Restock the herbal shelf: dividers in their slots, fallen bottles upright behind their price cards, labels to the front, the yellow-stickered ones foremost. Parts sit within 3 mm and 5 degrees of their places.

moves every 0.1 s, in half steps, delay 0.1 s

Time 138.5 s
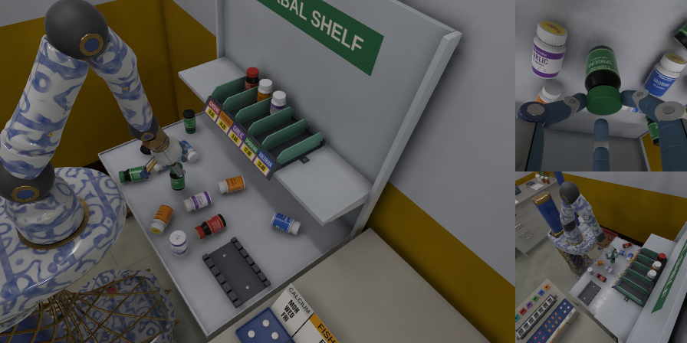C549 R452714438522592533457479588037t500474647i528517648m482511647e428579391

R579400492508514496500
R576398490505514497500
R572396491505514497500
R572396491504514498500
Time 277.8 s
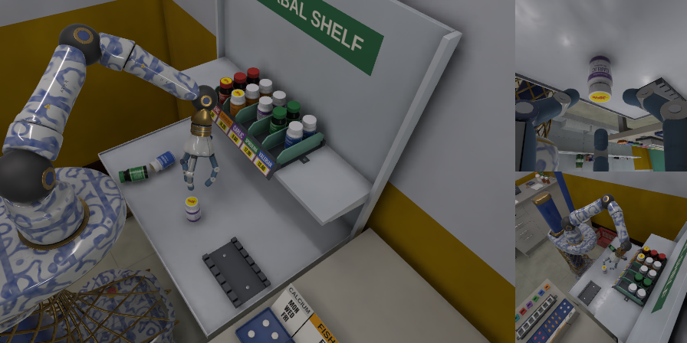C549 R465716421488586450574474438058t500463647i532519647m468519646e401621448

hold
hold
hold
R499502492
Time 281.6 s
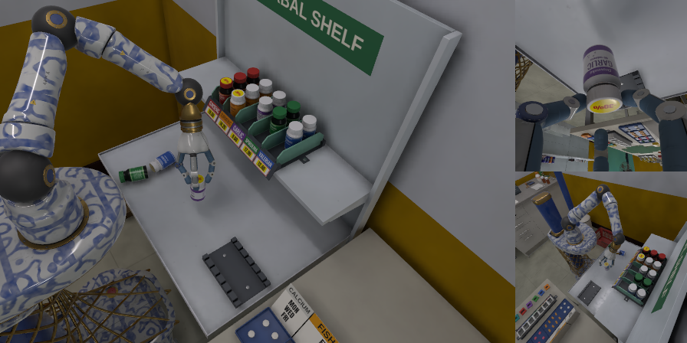C549 R468702414510587451593474473048t500475646i529517648m468519646e391607442

R529424534500428497500
R531426535500428497500
R531428535500430497500
R532428537501430496500
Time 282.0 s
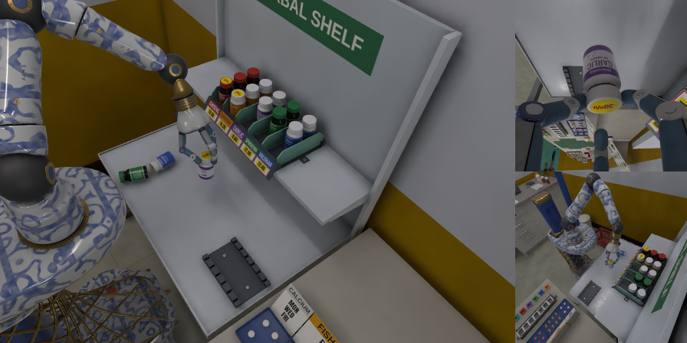C549 R476686422535587465593473526048t500475646i529517648m468519646e384592430

R532428537503430497500
R535430536501430498500e523442412
R536434538501430498500e535450413
R538436542503430500500e548458410
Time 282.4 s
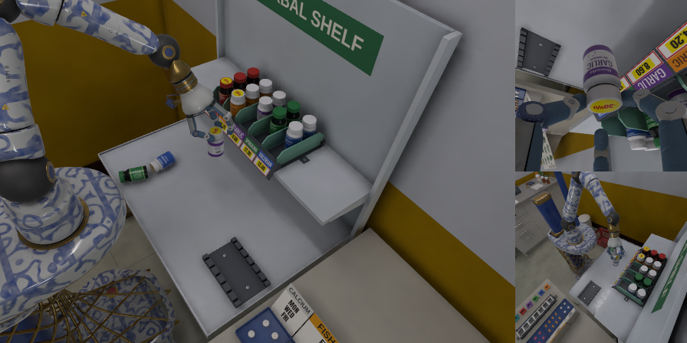C549 R483670431549586489566471570048t500475646i529517648m468519646e386577412

R541436544503428500500e554468418
R544440544503430500500e554484441
R544446547504434498500
R541462541504448498500
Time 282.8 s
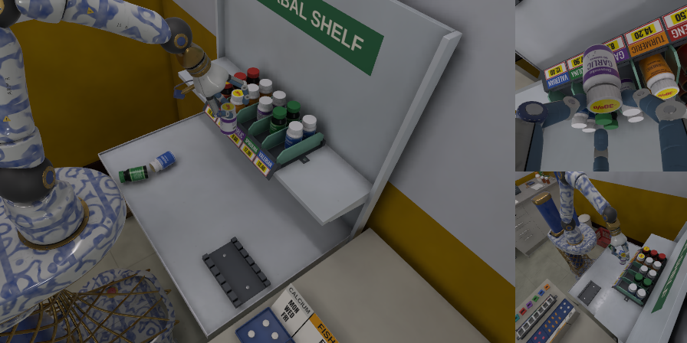C549 R493656442547587517520470593048t500475646i529517648m468519646e397571395

R536478535503462500500
R527496527502478501500
R519508518
R511506509
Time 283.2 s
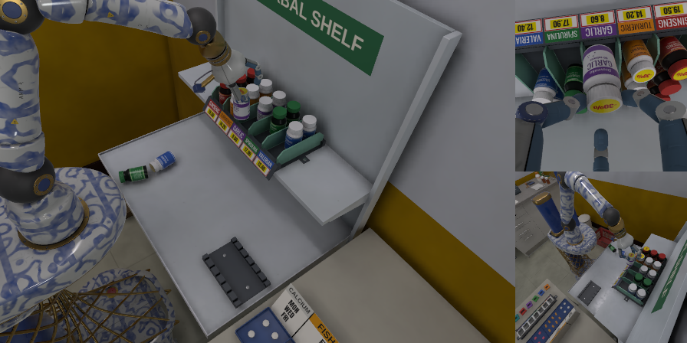C549 R500651450540586532492469595048t500475646i529517648m468519646e405572396

R503502503
hold
hold
R503510503502500501500
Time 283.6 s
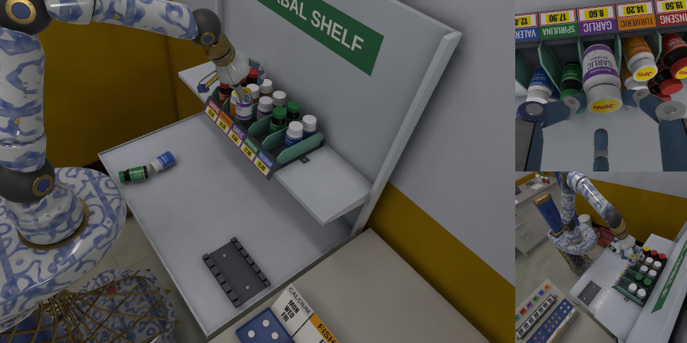C549 R502652451540586532491469595048t500475646i529517648m468519646e407573398

R508520506
R512526507502500504500
R514530511
R520536514502500501500
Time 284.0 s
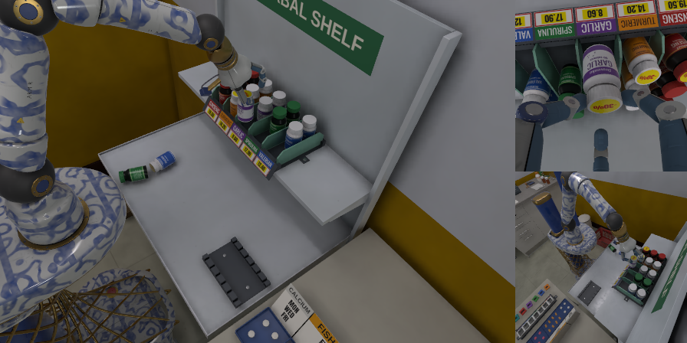C549 R503656452538586533492468594048t500475646i529517648m468519646e409575399

R522542518503500500500
R515542513
R506534505
R500524500
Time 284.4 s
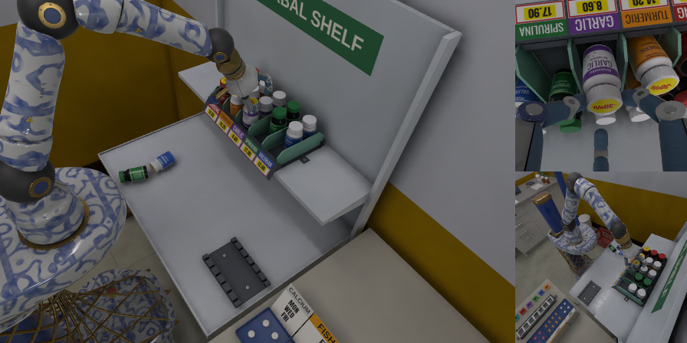C549 R508665455538586534492467594048t500475646i529517648m468519646e415579404

R498514499
R498506499
hold
hold
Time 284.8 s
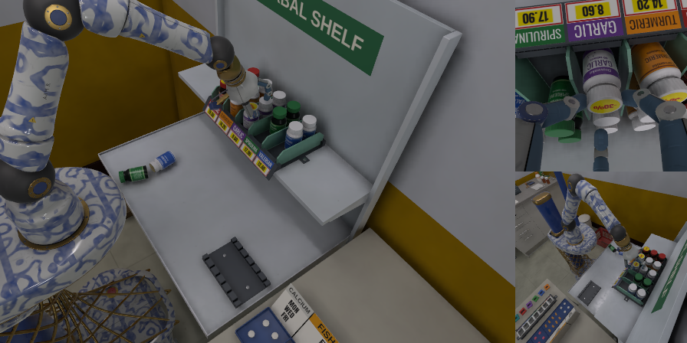C549 R507668455538586534492466594048t500475646i529517648m468519646e416579404

Rt500499501i496498499
Rt500499500i499499500
Ri501500500
Rt500500499i502500500m499501500
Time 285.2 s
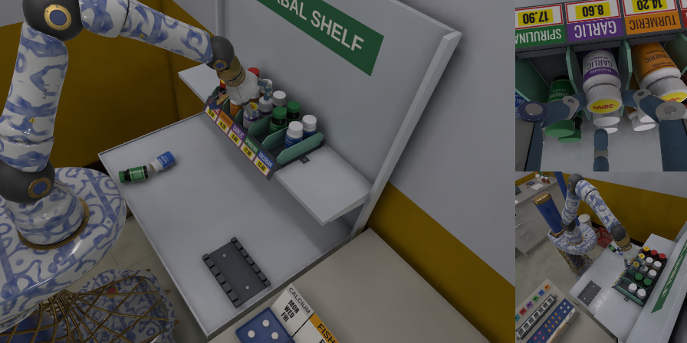C549 R507668455538586534492466594049t500473646i529517648m468519646e416579404

Rt500499500i502501500m498501500
Rt500498500i502501500m497502500
Rt500493500i504502499m495503500
Rt500491500i502501499m497502500
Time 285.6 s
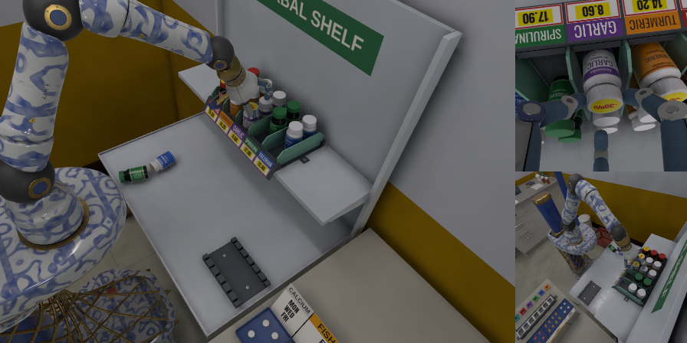C549 R507668455538586534492466594054t500472646i531518648m466520646e416579404

Rm499500500
R498496499m502499500
R495486496i499499499m504498500
R489478494500504500500m504498500
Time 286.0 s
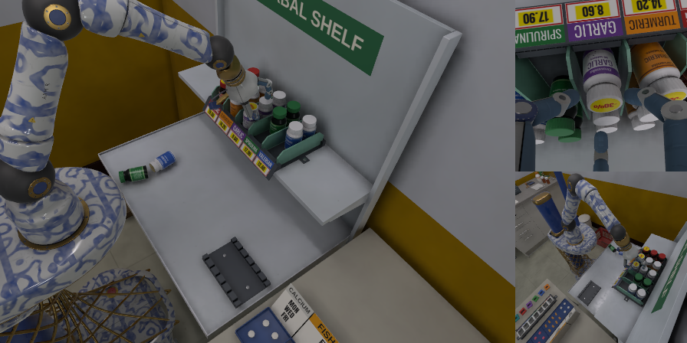C549 R507668455538586534492466594061t500464646i533519647m464521646e416579404

R475480493500516500500t500500501
R459488490500530503500
R440500487499548504500e427492526
R428512487498562506500
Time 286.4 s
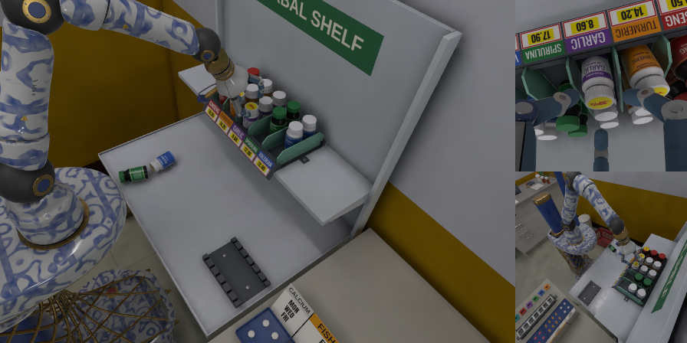C549 R500664453542586528508466594058t500463647i532518646m467519647e409576403

R421520489498568506500
R422528488499572507500
R424534489499572507500
R422538491499572507500e416554571
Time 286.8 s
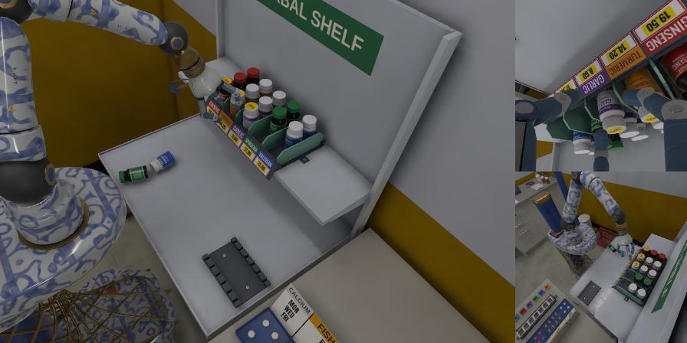C549 R484669450546588505555467577058t500463647i532518646m467519647e390578414

R424544492502572507500e424560567
R425548493503572505500
R425552493505572507500
R425554493505570507500
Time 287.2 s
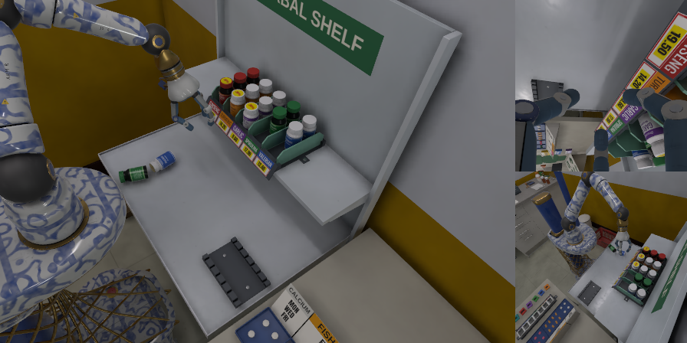C549 R467679448539590483588468536058t500463647i532518646m467519647e374590427

R428554493506568505500
R427556494508570506500
R426556496509570505500e470550527
R427554497509570502500
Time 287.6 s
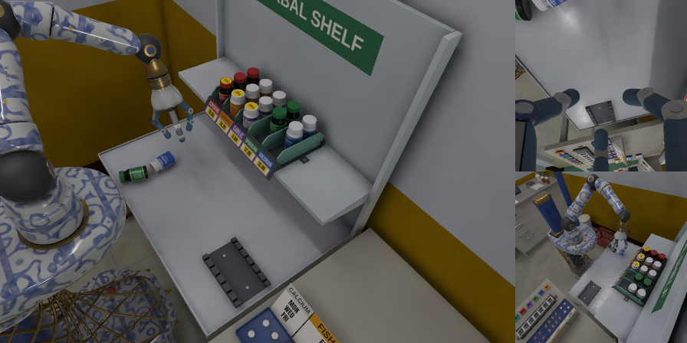C549 R450691446524593472594471484058t500463647i532518646m467519647e365601435

R427554497507570501500
R427554497507568501500
R430554500508568499500
R429554501508570499500e474536507
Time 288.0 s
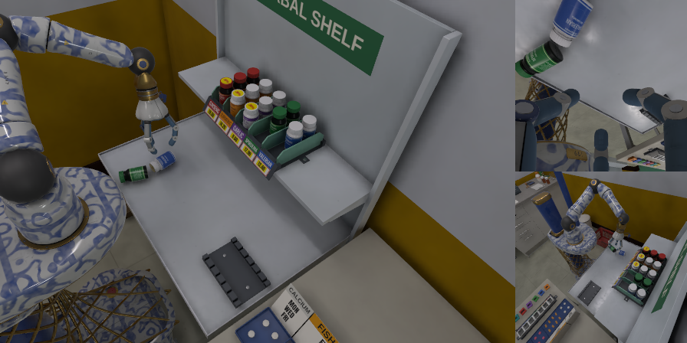C549 R433703446509595469572472436058t500463647i532518646m467519647e358611439

R431552503507570498500e471536504
R434552505508570496500e472532500
R434554508507570495500e473530498
R438552509504568495500e473530498
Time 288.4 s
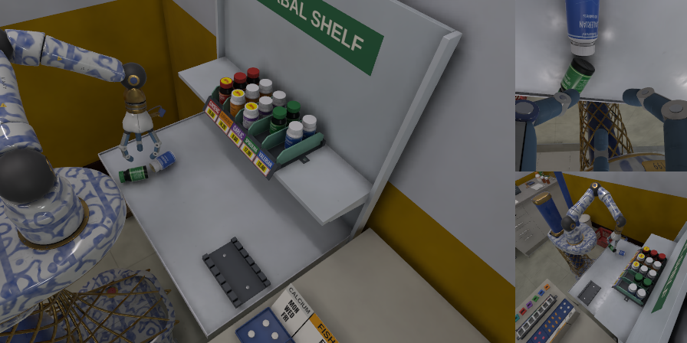C549 R417716448496596473528475407058t500463647i532518646m467519647e352619440

R446548510504562495500e474528497
R455540507504552495500e478522495
R471526504503536497500e485514496
R485514503501520498500
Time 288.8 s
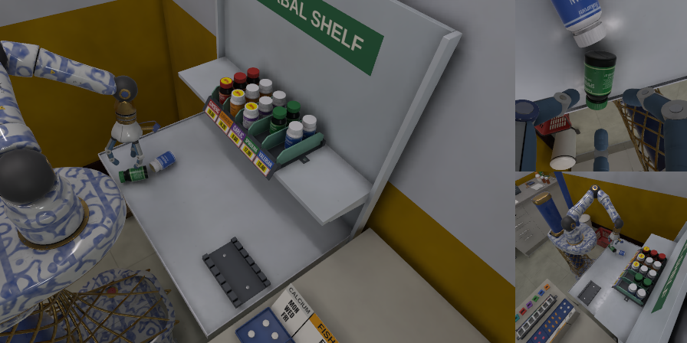C549 R406725450490597478485477404058t500463647i532518646m467519647e346626439

R493506502500508500500
R497500500500502500500
hold
hold
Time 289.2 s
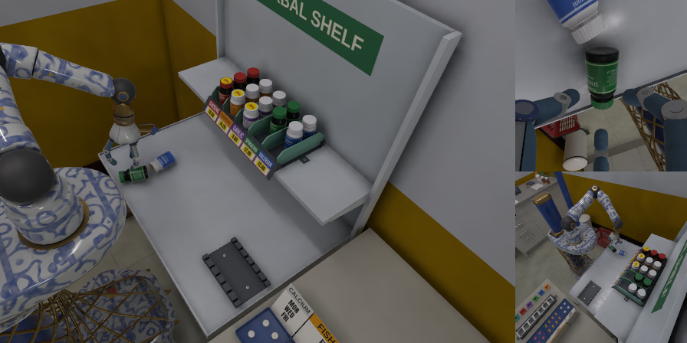C549 R404727450489597479478477405058t500463647i532518646m467519647e345627439

R493506496
R482512490
R468522482
R461530478
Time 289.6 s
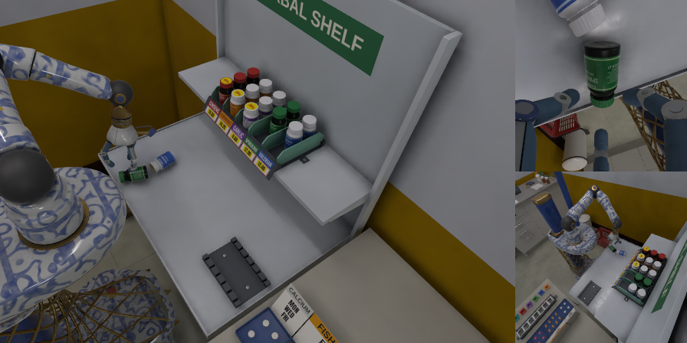C549 R402729449489597479479477405058t500463647i532518646m467519647e343627438

R467538481502500501500e479516491
R481544485e487526500
R492538491
R499524494
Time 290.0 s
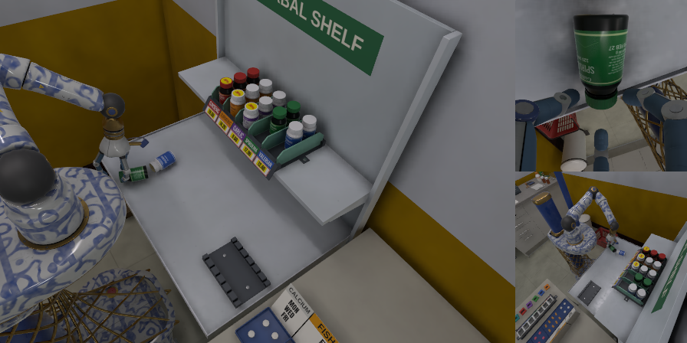C549 R395738445488597480479478405058t500463647i532518646m467519647e339630436

R500512497
hold
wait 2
Rt500504500i498499501
hold
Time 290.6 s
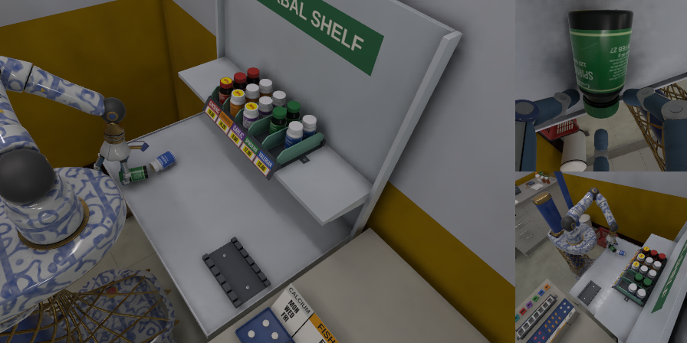C549 R395740445488597480479478405058t500464647i532518646m467519647e339632437

Rt500504500
Rt500504500i497498500
Rt500504500i497498500
Rt500505500i497498500
Ri497498500
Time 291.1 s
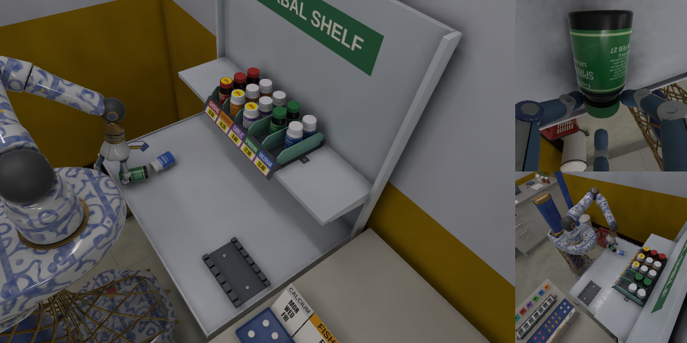C549 R395740445488597480479478405051t500470647i529516647m467519647e339632437

Rt500505499i496498499
Rt500506498
Rt500507498i496497499
Rt500506498i496496499
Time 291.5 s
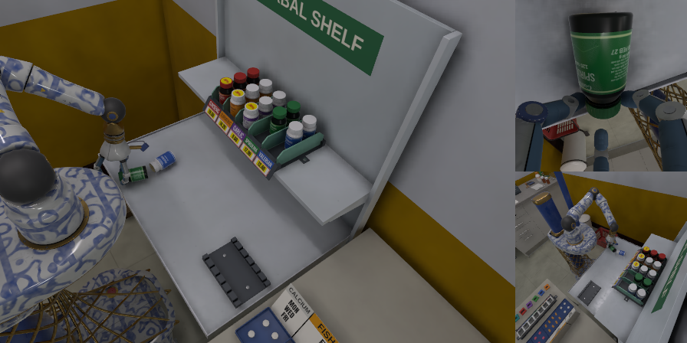C549 R395740445488597480479478405048t500473647i527517647m467519647e339632437

Ri497494499
R500496500t500504498
R500486500
R503474500500498500500
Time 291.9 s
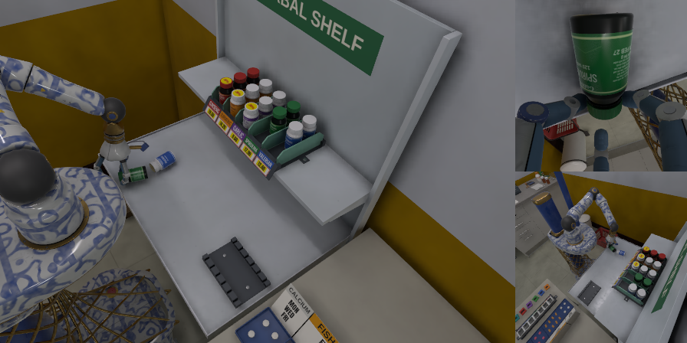C549 R395740445488597480479478405048t500475646i528517648m467519647e339632437

R511458496500490500500
R525444492499482502500e504470493
R544430484499468504500e517464498
R561424480498456506500e530458504
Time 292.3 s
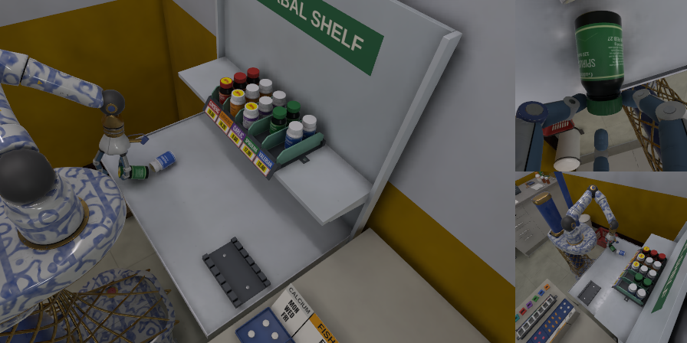C549 R398731444489597479486478403048t500475646i528517648m467519647e339626435

R573422480498450506500e538456508
R578426481496446505500
R581428483495444503500
R584430486493444505500
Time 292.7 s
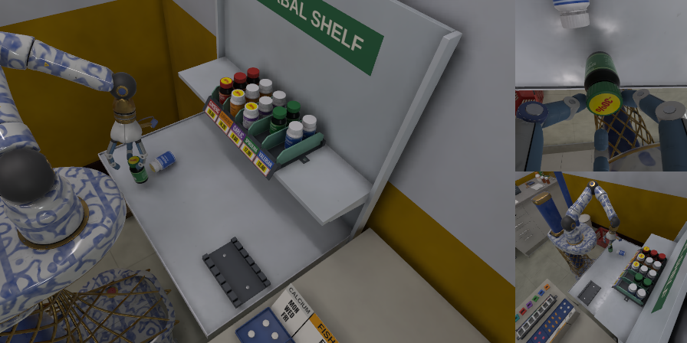C549 R413714439493597475523477405048t500475646i528517648m467519647e347616436

R585432487493446505500
R587434488495446503500
R587434491495444503500e544470500
R586436493493444502500
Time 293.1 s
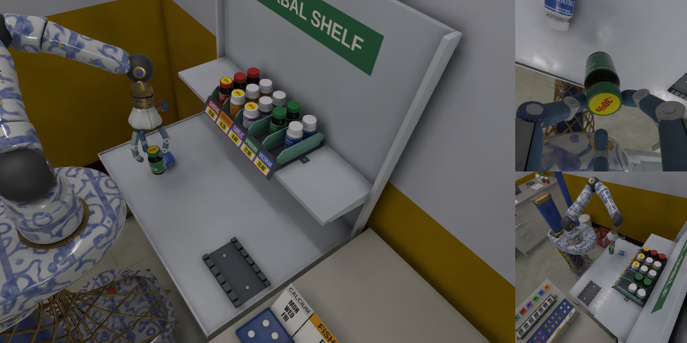C549 R432698435501595470561476425048t500475646i528516648m467519647e359607437

R586436493493446499500
R589436493493446499500
R589436493493444499500
R589436493493444499500
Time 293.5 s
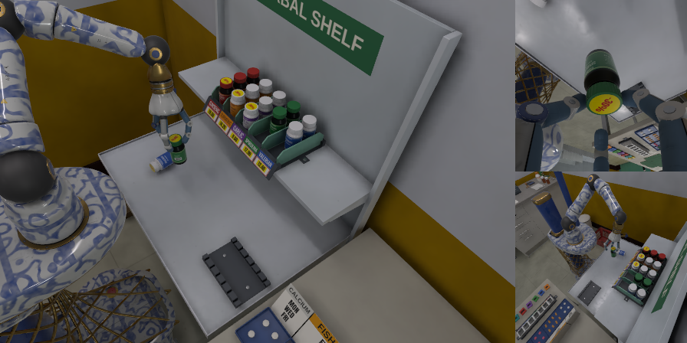C549 R452684433512594468587474457048t500475646i528516648m467519647e369600435

R586436493493444499500
R586436496493444499500
R588438497494444498500
R589438498494444495500e546472473
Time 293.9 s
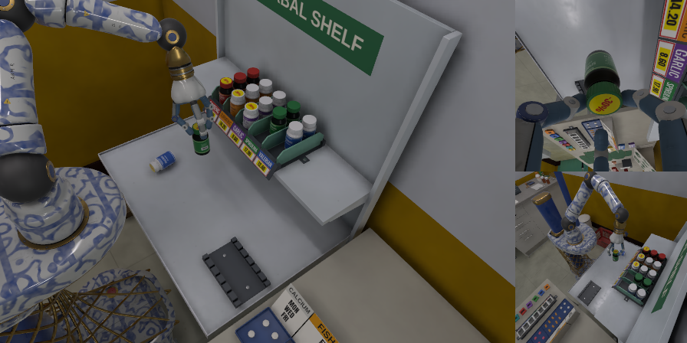C549 R472670432525592471596474499048t500475646i528516648m467519647e380591430

R590440501494444495500e546474473
R587442504494444495500e549474468
R587446507497446495500e553476466
R585452510497448495500
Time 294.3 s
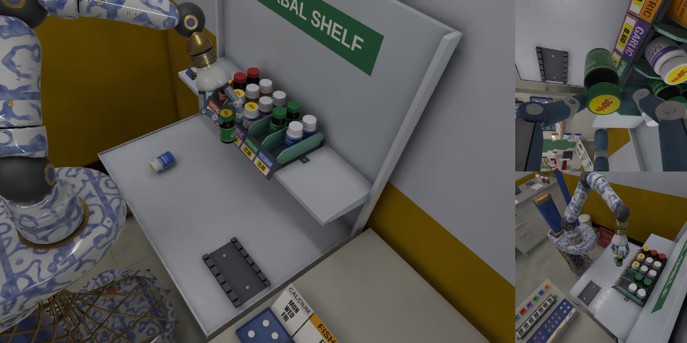C549 R492657432538590480587473541048t500475646i528516648m467519647e392585423

R571464514497458495500
R557480516498472496500
R537496515500484497500
R523506513501494498500
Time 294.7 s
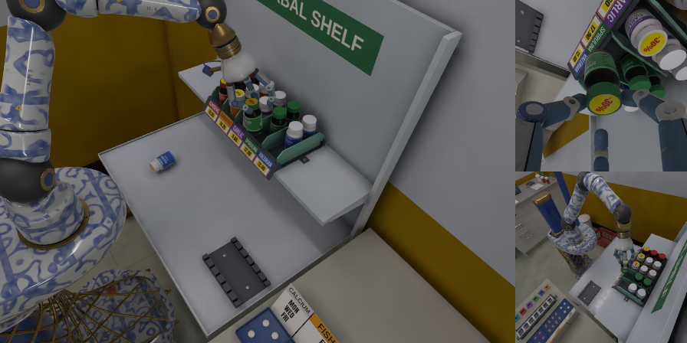C549 R509649435545589490569473567048t500475646i528516648m467519647e403583418

hold
R500502503
hold
R500500500
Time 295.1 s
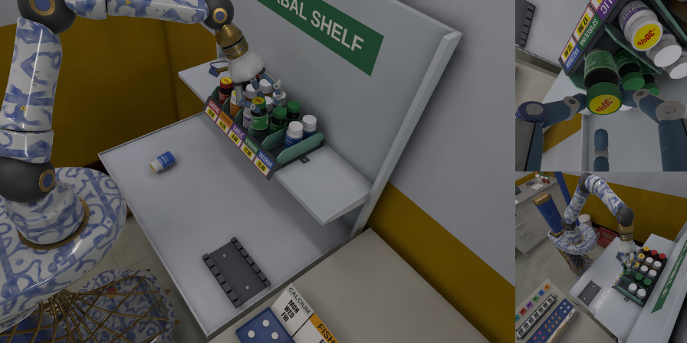C549 R512650436545589492567472568048t500475646i528516648m467519647e406584419

hold
R503508500503502505500
R507518498505504512500
R510526498504504517500
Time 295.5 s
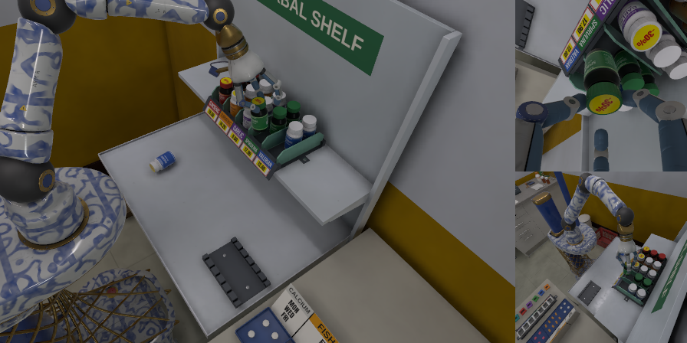C549 R512650436544589492568472568048t500475646i528516648m467519647e407585419

R511530499506504515500
R522534511505504509500
R533536519503504505500
R524542517
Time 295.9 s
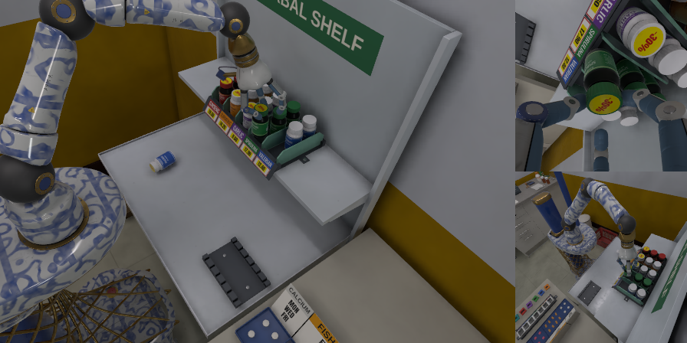C549 R515657437534594494573477564048t500475646i528516648m467519647e415589420

R511540506502500501500
R500528500
R500516500
R500508500
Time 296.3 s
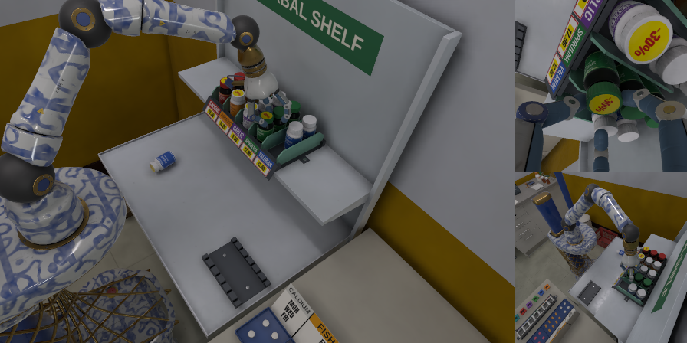C549 R518666439533594495574478563048t500475646i528516648m467519647e420593423

hold
hold
hold
Rt500499501i497498499
